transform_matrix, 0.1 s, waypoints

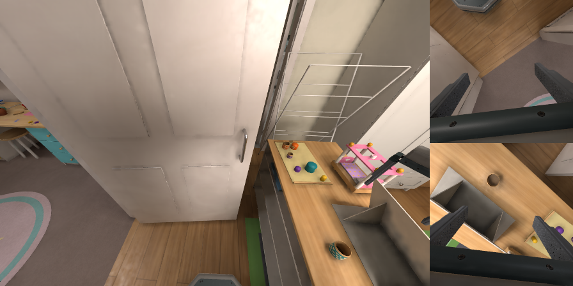R 369 -551 1098, 0 0 -100, 88 47 0, 128. L 140 580 1177, 0 0 -100, -86 50 0, 128. Base. Head 2 41. Camera 135 2 1520, 75 2 -66, 3 -100 0
right matrix: -0.467 0.884 -0.001 0.369 0.884 0.467 0.001 -0.551 0.001 -0.001 -1.000 1.098; gripper: 0.128
left matrix: -0.502 -0.865 0.000 0.140 -0.865 0.502 0.001 0.580 -0.001 0.001 -1.000 1.177; gripper: 0.128
base: 0.000 0.000 0.000
head: 0.028 0.720

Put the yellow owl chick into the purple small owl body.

right matrix: -0.467 0.884 0.000 0.369 0.884 0.467 0.001 -0.551 0.001 0.000 -1.000 1.098
left matrix: -0.502 -0.865 0.006 0.139 -0.865 0.502 0.000 0.580 -0.003 -0.005 -1.000 1.177
base: 0.123 0.015 -0.001
